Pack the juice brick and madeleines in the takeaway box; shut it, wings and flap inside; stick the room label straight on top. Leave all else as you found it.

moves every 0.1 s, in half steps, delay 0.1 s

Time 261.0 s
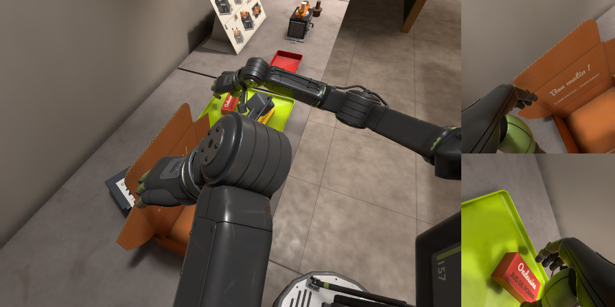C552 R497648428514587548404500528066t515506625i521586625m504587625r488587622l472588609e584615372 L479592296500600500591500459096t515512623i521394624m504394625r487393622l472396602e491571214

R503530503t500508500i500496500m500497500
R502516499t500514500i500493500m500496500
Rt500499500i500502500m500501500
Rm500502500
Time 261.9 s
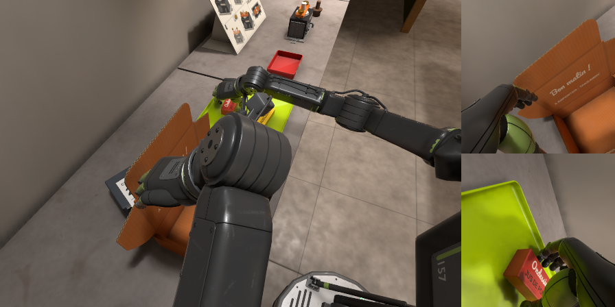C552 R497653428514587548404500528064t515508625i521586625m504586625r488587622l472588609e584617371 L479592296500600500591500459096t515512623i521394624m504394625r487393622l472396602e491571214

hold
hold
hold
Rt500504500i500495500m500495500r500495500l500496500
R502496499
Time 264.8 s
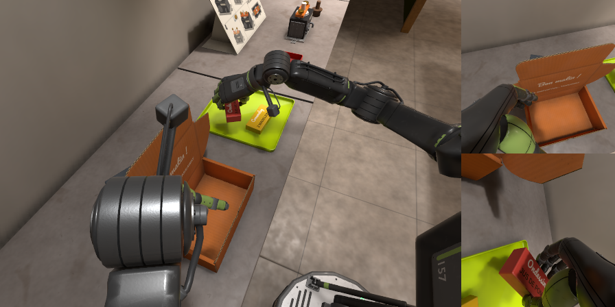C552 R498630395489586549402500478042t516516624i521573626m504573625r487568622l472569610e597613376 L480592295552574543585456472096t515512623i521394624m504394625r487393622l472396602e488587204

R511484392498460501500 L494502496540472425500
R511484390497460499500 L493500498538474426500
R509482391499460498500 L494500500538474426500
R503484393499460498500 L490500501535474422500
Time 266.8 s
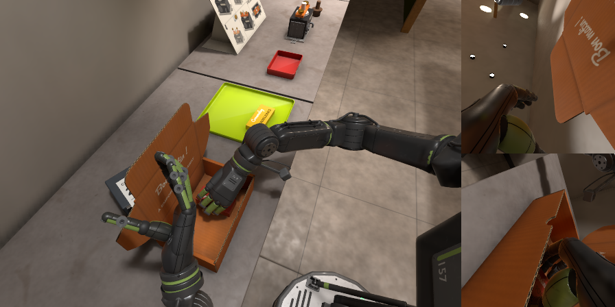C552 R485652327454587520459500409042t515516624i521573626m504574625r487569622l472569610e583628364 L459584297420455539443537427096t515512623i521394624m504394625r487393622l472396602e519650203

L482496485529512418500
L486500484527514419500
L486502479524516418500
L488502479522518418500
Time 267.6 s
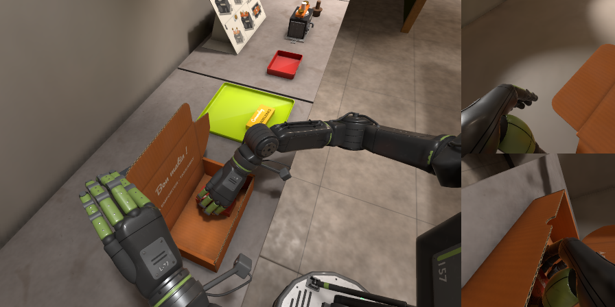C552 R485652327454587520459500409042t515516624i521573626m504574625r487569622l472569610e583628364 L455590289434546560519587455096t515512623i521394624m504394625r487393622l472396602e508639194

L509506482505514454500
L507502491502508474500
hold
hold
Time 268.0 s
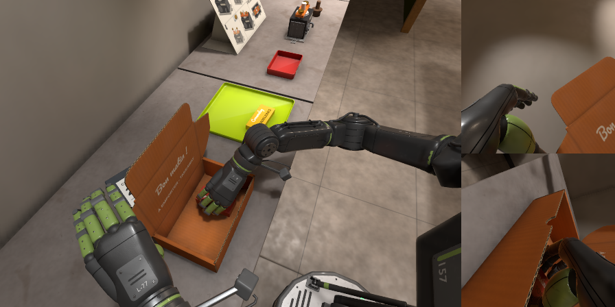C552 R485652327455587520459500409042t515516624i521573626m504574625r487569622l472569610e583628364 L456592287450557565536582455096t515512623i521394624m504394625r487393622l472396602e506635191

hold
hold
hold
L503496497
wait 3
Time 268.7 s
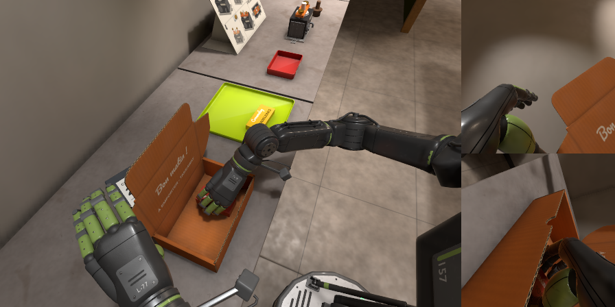C552 R485652327455587520459500409043t515516624i521573626m504574625r487569622l472569610e583628364 L456591286450557565535582455096t515512623i521394624m504394625r487393622l472396602e506635191

Rt500508499i499496499m500498499r500499500
Rt500501500i500499500m500499500r500500501
R502496499t500498500i500502500m500502500r500502500l500502500
R502490499t500496500i501504500m500504500r500505500l500505500
R504470499t500491500i500512500m500511500r500512500l500516500
R505446496t500480499i500522499m500520500r500521501l500522498
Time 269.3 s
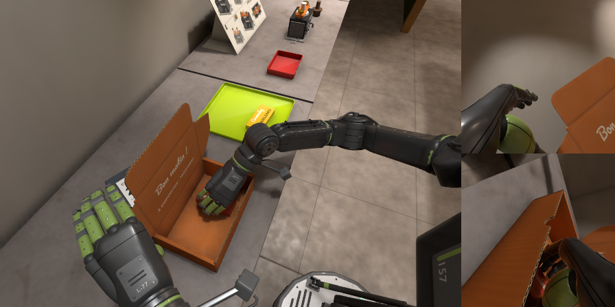C552 R486650327455587521459500409053t515511625i521579626m504579625r487574622l472576610e583627364 L456592286450557565535582455096t515512623i521394624m504394625r487393622l472396602e506635191

R505420496t500483500i500520500m500520500l500520496
R509406501500502500500t500490500r500517499l501511497
R518410521500516500500t500498500i500503500l501505498
R528428543500532500500m500501500l500503499
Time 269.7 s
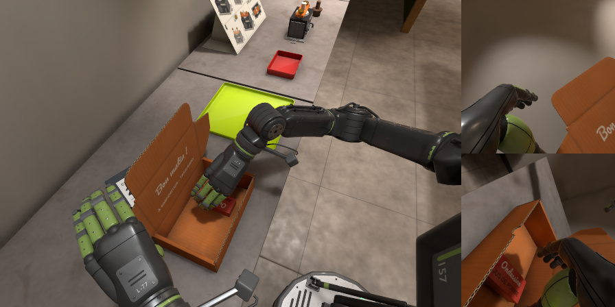C552 R488632329455586523454500411089t515495625i521599626m504599626r487597622l472597606e580620368 L456592286450557565535582455096t515512623i521394624m504394625r487393622l472396602e506635191

R536462568502546499500l500502499
R540490584502556499500
R540504590500560500500
R540504592500562500500
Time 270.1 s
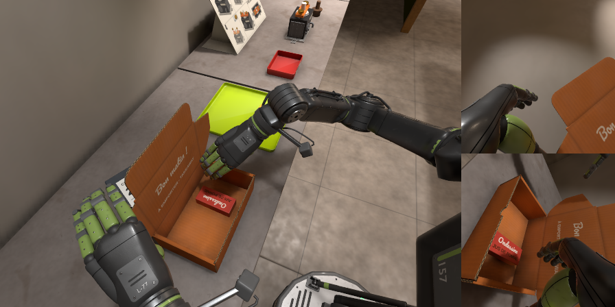C552 R496628347468586538423500436088t515495624i521598626m504599626r487598622l472598606e590617373 L456591287450557565535582455096t515512623i521394624m504394625r487393622l472396602e506635191

R540504590500560500500
R538504591502560499500
R538504591502562499500
R538506591502562499500
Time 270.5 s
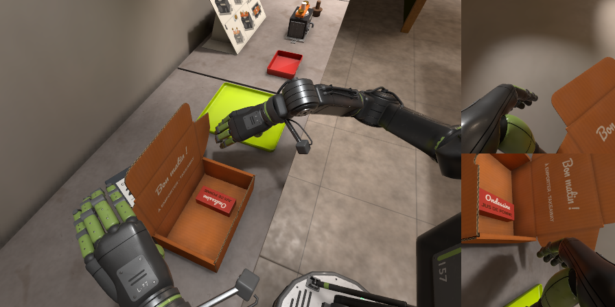C552 R505629367488587549403500477088t515495624i521598626m504599626r487598622l473598606e599616376 L456591287450557565535582455096t515512623i521394624m504394625r487393622l472396602e506635191

R538506593502560499500
R539504594502560499500
R539504594502560499500
R537504589502558499500
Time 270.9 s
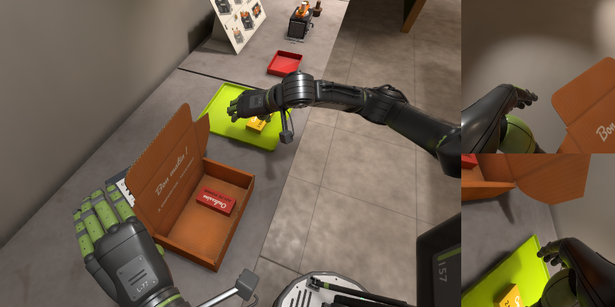C552 R515631388511587549403500523088t515495624i521598626m504599626r487598622l473598606e602615377 L456591287450557565535582455096t515512623i521394624m504394625r487393622l472396602e506635191

R531504572502548499500e497492503
R523502554502536499500
R512498528502520499500
R504496505500506500500
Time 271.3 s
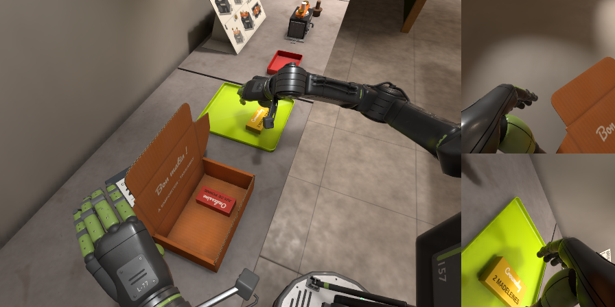C552 R520632401524587544413500549088t515495624i521598626m504599626r487598622l473598606e601614377 L456591287450557565535582455096t515512623i521394624m504394625r487393622l472396602e506635191

hold
hold
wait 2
R501500497
R499500498
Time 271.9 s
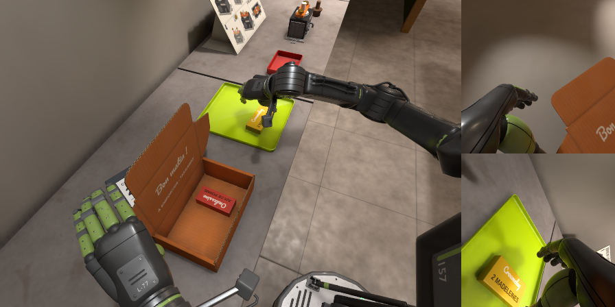C552 R520631400524587544413500549088t515495624i521598626m504599626r487598622l473598606e601614377 L456591287450557565535582455096t515512623i521394624m504394625r487393622l472396602e506635191

hold
hold
hold
R506514506t500505500i500496500m500496500r500495500l500496502
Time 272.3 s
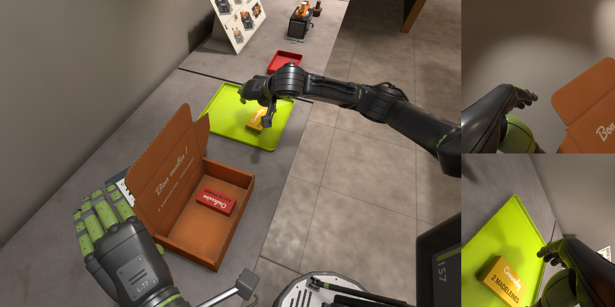C552 R520632401524587544413500549088t515495624i521598626m504599626r487598622l473598606e601614377 L456591287450557565535582455096t515512623i521394624m504394625r487393622l472396602e506635191

R510532516500502500500
R513548525t500504500i500496500m500496500r500495500
R514556527500502500500t499500500i500501500m500500499
R513556519t500505501i500498500m500499500
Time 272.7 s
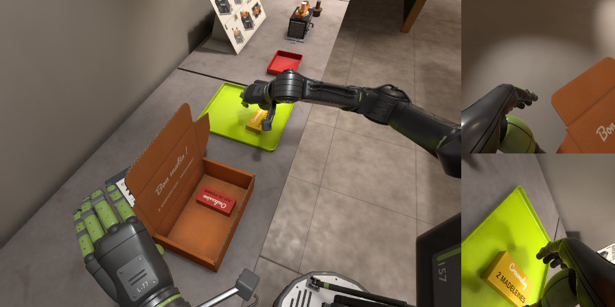C552 R522642406525587543413500550079t515500625i521594626m504594625r487593622l472594608e606617377 L456591287450557565535582455096t515512623i521394624m504394625r487393622l472396602e506635191

R510550511t500502500m500497500
R506542506t500504500i500498500m500498500
R503534503t500509500i500496500m500497500
R502520499t500501500i500499500m500499500
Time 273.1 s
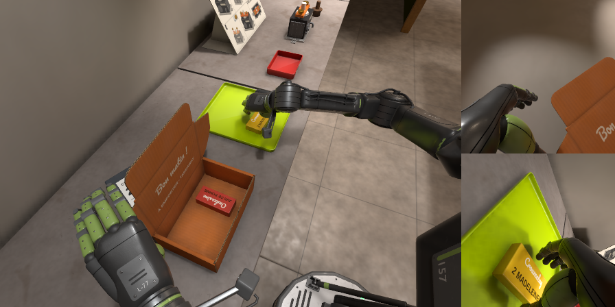C552 R523652408525587543414500550072t515505625i521592626m504592625r487592622l472594608e608619376 L456591287450557565535582455096t515512623i521394624m504394625r487393622l472396602e506635191

Rt500496500
hold
hold
hold
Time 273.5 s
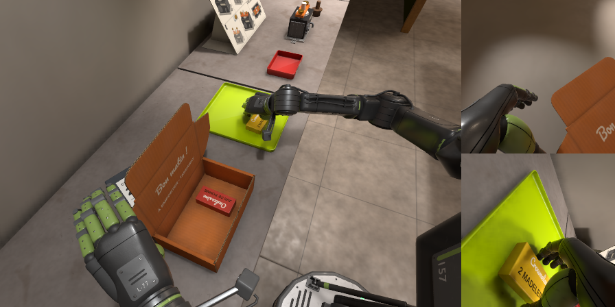C552 R523653408525587543414500550075t515502625i521591626m504591625r487592622l472594608e609620375 L456591287450557565535582455096t515512623i521394624m504394625r487393622l472396602e506635191

hold
R502498499t500502500i500496500m500495500r500495500l500496502
hold
R503496501m500495500r500495500l500496501
Rt500502500i500496500m500495500r500495500l500494500
R503496501m500495500r500495500l500495500
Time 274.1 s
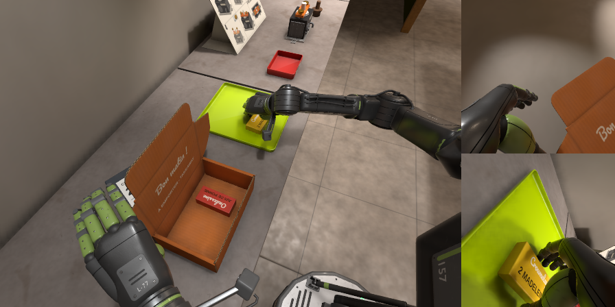C552 R524653408525587543414500550068t515503625i521587626m504586625r487587622l473588609e609620376 L456591287450557565535582455096t515512623i521394624m504394625r487393622l472396602e506635191

Rt500502500i500496500m500495500r500495500l500495500
R504498499t500502500i500496500m500495500r500495500l500495500
R504494499t500502500i500496500m500495500r500495500l500495500
R501476497t500502500i500495500m500495500r500495500l500495500
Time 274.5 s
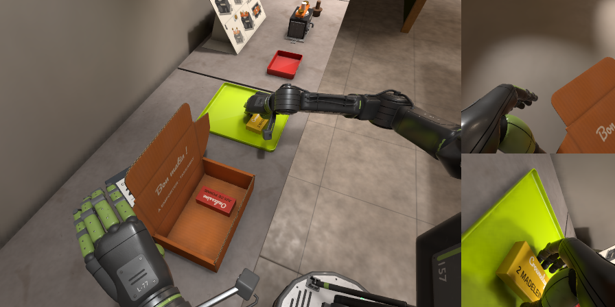C552 R524653409525587543414500550059t515506625i521582626m504579625r487580622l473580609e609619376 L456591287450557565535582455096t515512623i521394624m504394625r487393622l472396602e506635191

R499454496t500503500i500495500m500495500r500495500l500495500
R493436486500492500500i500495500m500495500r500495500l500495500
R490428478500482500500t500503500i500494500m500495500r500495500l500495500
R490440478500482500500t500503500i500494500m500495500r500495500l500495500
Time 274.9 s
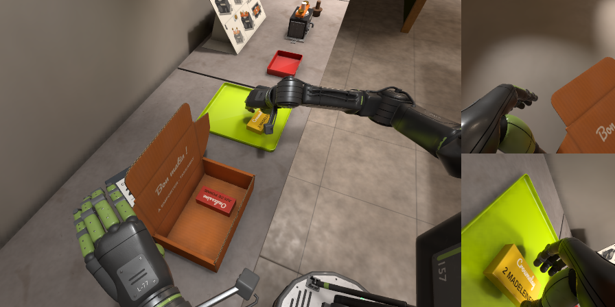C552 R523643407523587544411500546051t515509625i521576626m504574625r488574622l472575609e608616377 L456591287450557565535582455096t515512623i521394624m504394625r487393622l472396602e506635191

R493458481500486500500t500504500i500494500m500495500r500495500l500495500
R495476487500492500500t500505500i500494500m500495500r500495500l500495500
Rt500506500i500494500m500495500r500495500l500495500
Rt500507500i500494500m500495500r500495500l500495500
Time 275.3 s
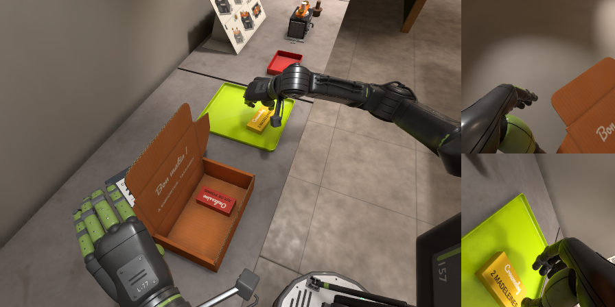C552 R521635404519587546408500538039t515513625i521568626m504567625r488568622l472568609e608614378 L456591287450557565535582455096t515512623i521394624m504394625r487393622l472396602e506635191

Rt500507500i500494500m500495500r500495500l500495500
Rt500507500i500493500m500495500r500495500l500495500
Rt500507500i500493500m500495500r500495500l500495500
Rt500508500i500493500m500495500r500495500l500495500
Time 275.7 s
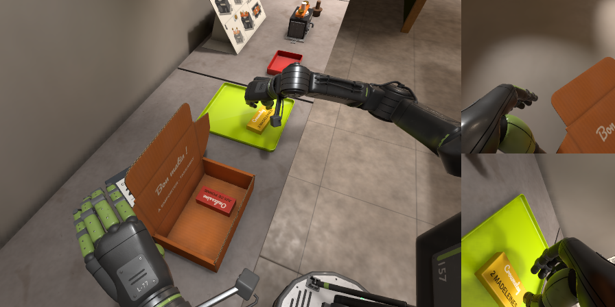C552 R521636404519587546408500538024t515522625i521560626m504561625r488562622l472562609e608614378 L456591287450557565535582455096t515512623i521394624m504394625r487393622l472396602e506635191

Rt500508500i500493500m500495500r500495500l500495500
Rt500508500i500493500m500495500r500495500l500495500
Rt500507499m500494499r500495500l501495500
Ri500500499m500499500r500499500l500499500
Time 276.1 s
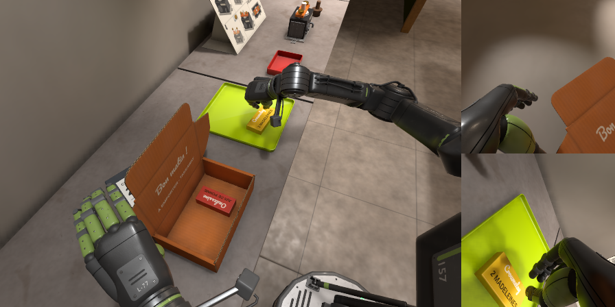C552 R521636404519587546408500539007t515531625i521552626m504555626r487555622l472556609e608614378 L456591287450557565535582455096t515512623i521394624m504394625r487393622l472396602e506635191

Rt500490500i500520500m500515500r500518500l500515500
R502498499t500476500i500533501m500531501r500526500l500525501
R502500499500502500500t500471500i500535500m500534500r500529500l499529500
R502502499l501523498
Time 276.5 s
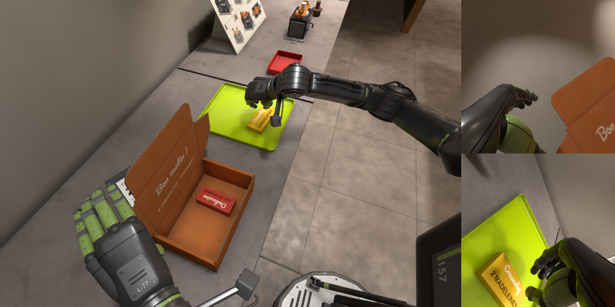C552 R521636404520587546408500539042t515518625i521576627m504575626r487574622l472574611e608614378 L456591287450557565535582455096t515512623i521394624m504394625r487393622l472396602e506635191

R501504497500504500500r500512499
R501504497
R504504499503504501500l500502500
R504504499503506501500l500502500
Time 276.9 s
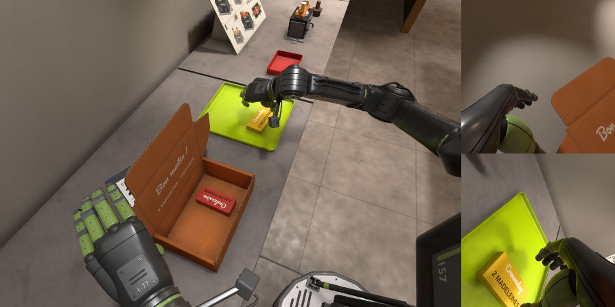C552 R522637405521587546409500541072t515503624i521590626m504591625r487590621l472591608e607615377 L456591287450557565535582455096t515512623i521394624m504394625r487393622l472396602e506635191

R504506499500506500500
R502506499500506500500
R502508499500506500500
R504508499500506500500
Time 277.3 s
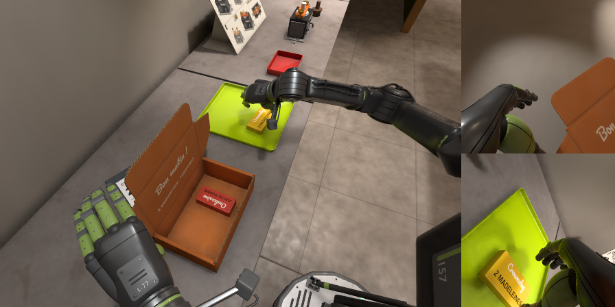C552 R522639405522586545411499545072t515503624i521590626m504591625r487591621l473591608e607616377 L456591287450557565535582455096t515512623i521394624m504394625r487393622l472396602e506635191

R504506499500506500500
R502504499500506500500
R502504499500506500500
R501504497
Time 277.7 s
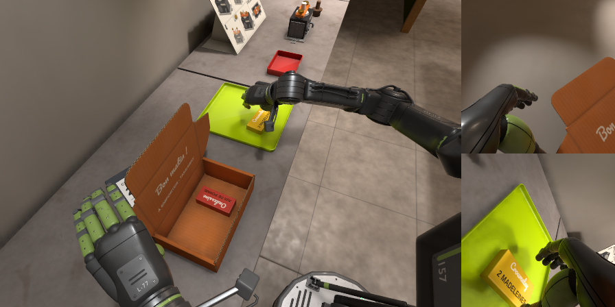C552 R523641405524587544413500549072t515503624i521590626m504591625r487591621l473591608e606617376 L456591287450557565535582455096t515512623i521394624m504394625r487393622l472396602e506635191

R503506497500504500500
R504504499500504500500
R502502499500504500500
R502500499
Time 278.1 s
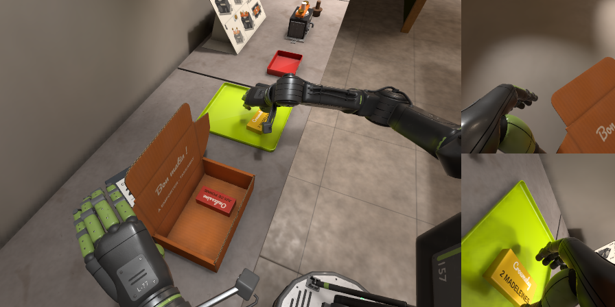C552 R523642405526587543415500552072t515503624i521590626m504591625r487591621l473591608e606618376 L456591287450557565535582455096t515512623i521394624m504394625r487393622l472396602e506635191

R501500497502502499500e496494501
R502500499
R503514501
R506534504
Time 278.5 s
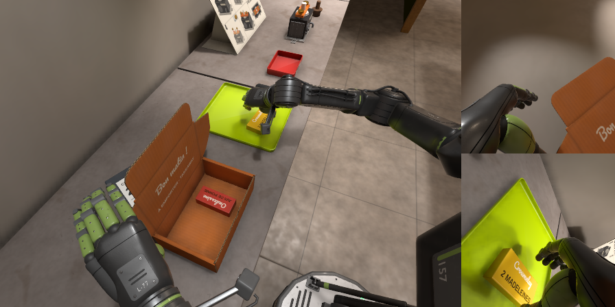C552 R523643406527586543415500553072t515503624i521590626m504591625r487591621l473591608e606617376 L456591287450557565535582455096t515512623i521394624m504394625r487393622l472396602e506635191

R508544506
R508544506
R506528504
R503510501
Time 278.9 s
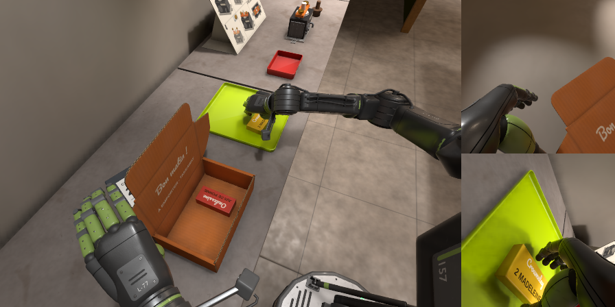C552 R524653407527586543415500553072t515503624i521590626m504591625r487591621l473591608e608620375 L456591287450557565535582455096t515512623i521394624m504394625r487393622l472396602e506635191

hold
hold
Rt500503500i500499500m500498500r500497500l500497501
Rt500506500i500496500m500495500r500494500l500495501
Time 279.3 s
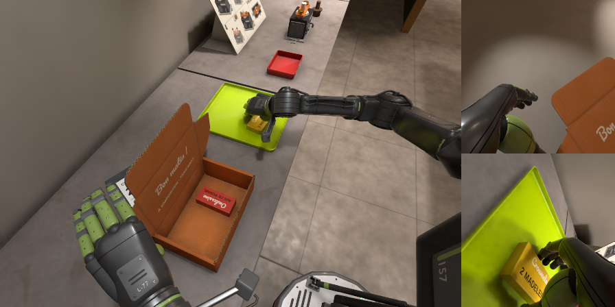C552 R524654408527586543415500553072t515504624i521590626m504590625r487590621l473590609e608620375 L456591287450557565535582455096t515512623i521394624m504394625r487393622l472396602e506635191

R502496499
Rt500505500i500496500m500495500r500494500l500499499
R503496501t500505500i500496500m500495500r500495500l499502499
Rt500505500i500496500m500495500r500495500l499503498
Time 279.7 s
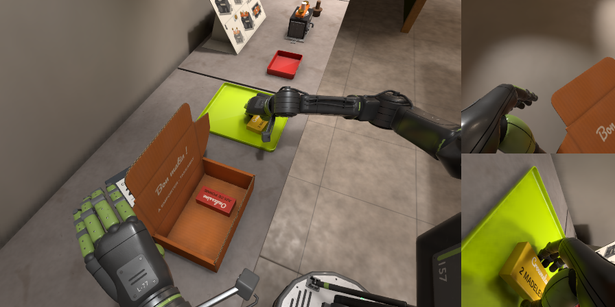C552 R524654408527586543415500553059t515510624i521585626m504584626r487582621l474583611e609620375 L456591287450557565535582455096t515512623i521394624m504394625r487393622l472396602e506635191

R503498501t500504500i500496500m500495500r500495500l499508498
Rt500499500i500495500m500499500r500495500
R504496499r500495500
R504496499t500503500i500500499m500499500r500499500
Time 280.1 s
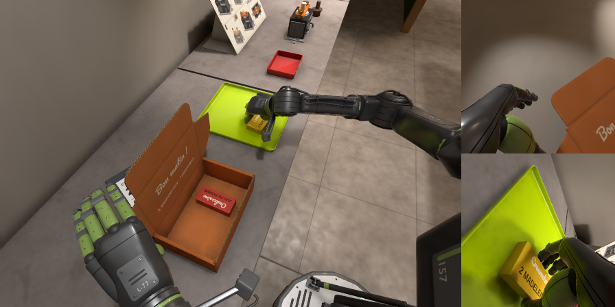C552 R525654408527586543415500553056t515510624i521581626m504582626r487576621l473590609e609619376 L456591287450557565535582455096t515512623i521394624m504394625r487393622l472396602e506635191

R503498501t500511499i500498499m500497499
R502494499t501517499i500495500m500496499l500499500
R501476496i500493500m500495499
R497454492i500492500m500493499r500499500
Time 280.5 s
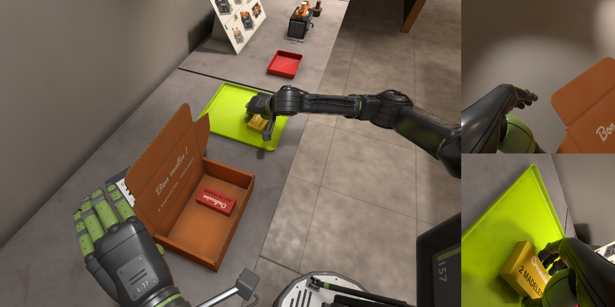C552 R525652408527586543415500553053t516514625i521582625m504582625r487577621l473589609e609619376 L456591287450557565535582455096t515512623i521394624m504394625r487393622l472396602e506635191

R493436486500492500500i499491499l500498501
R488428477500482500500t500514498
R490438476500482500500
R493456481500486500500l500501500
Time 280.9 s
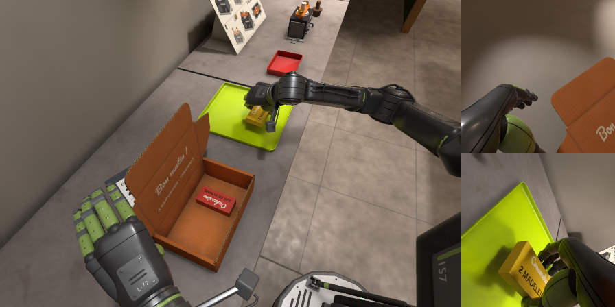C552 R523639405522586545411500545053t516513625i521581625m504581625r487576621l472588610e608615377 L456591287450557565535582455096t515512623i521394624m504394625r487393622l472396602e506635191

R496476489500492500500
hold
hold
hold
R491492474500488500500
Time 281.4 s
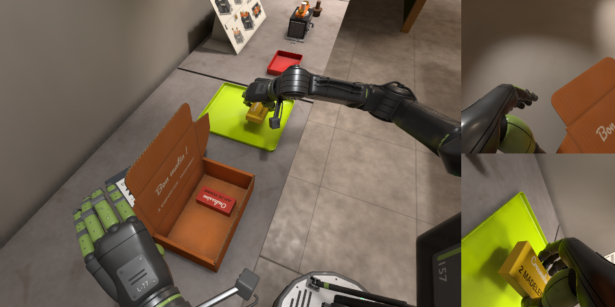C552 R522636404521586546409500541053t516513625i521581625m504581625r487576621l472588610e608614378 L456591287450557565535582455096t515512623i521394624m504394625r487393622l472396602e506635191

R481484445500476500500
R471478423500466500500
R467476410498460501500
R464476402498456501500
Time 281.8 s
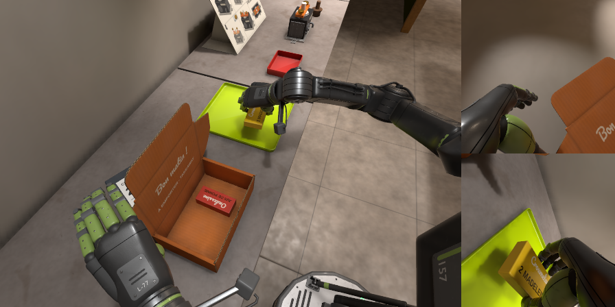C552 R517633392511586549403500522053t516513625i521581625m504581625r487576621l472588610e605615377 L456591287450557565535582455096t515512623i521394624m504394625r487393622l472396602e506635191

R465476404500456500500
R465476404500456500500t499514498i500493499e466498495
R465478404498456501500
R463482405498456501500
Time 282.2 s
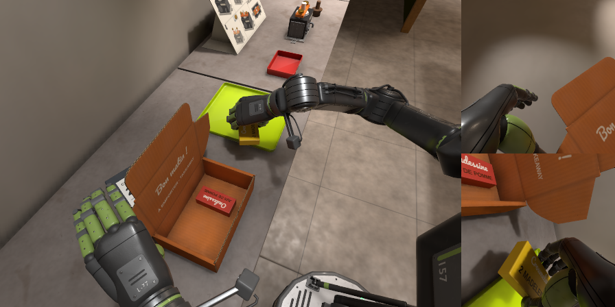C552 R508628371494586550401500489053t515513624i521581625m504581625r487576621l472588610e598615376 L456591287450557565535582455096t515512623i521394624m504394625r487393622l472396602e506635191

R463486405500458500500
R463486405500456500500
R463490405498456501500
R461494406498456501500
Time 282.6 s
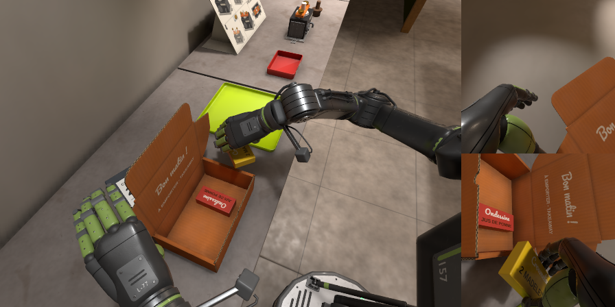C552 R499626350479586546410500457053t515513624i521581625m504581625r487576621l472588610e587617372 L456592287450557565536582455096t515512623i521394624m504394625r487393622l472396602e506635191

R461496406500456500500 L502496499
R462498407500456500500
R462502407498456501500
R462502407498458501500
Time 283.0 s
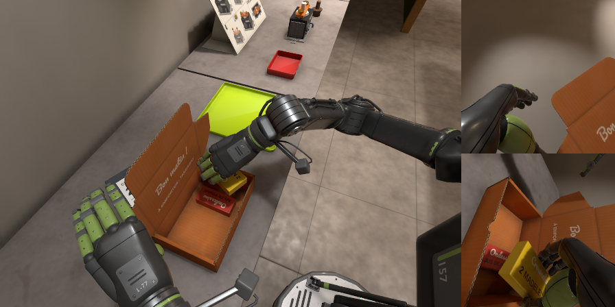C552 R489626329465586536429501430053t515513624i521581625m504581625r487576621l472588610e575618366 L456591287450557565535582455096t515512623i521394624m504394625r487393622l472396602e506635191

R462506409498458501500
R464524419499462503500
R468548433500468500500
R479574463500480500500
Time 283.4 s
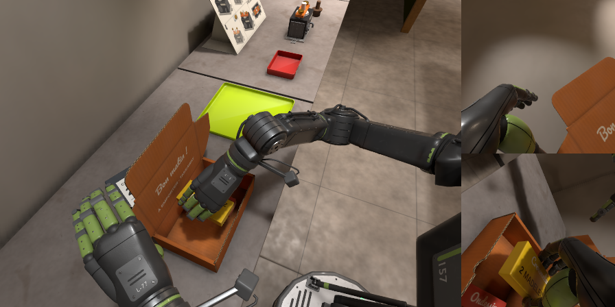C552 R480630310456587524453500412053t515513624i521581625m504581625r487576621l472588610e566620358 L456591286450557565536582455096t515512623i521394624m504394625r487393622l472396602e506635191

R490588489
R498580501
R501560502
R501544502
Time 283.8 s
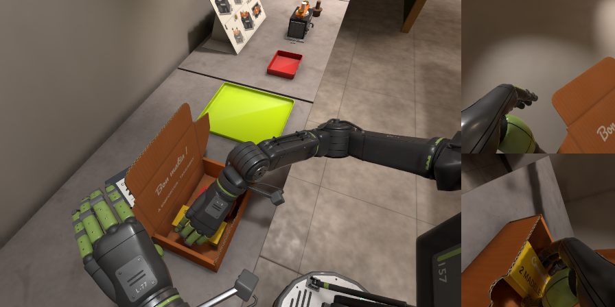C552 R477647307455587521458501409053t515513624i521581625m504581625r487576621l472588610e569628355 L456591287450557565536582455096t515512623i521394624m504394625r487393622l472396602e506635191

R503534501
R503518501
hold
hold
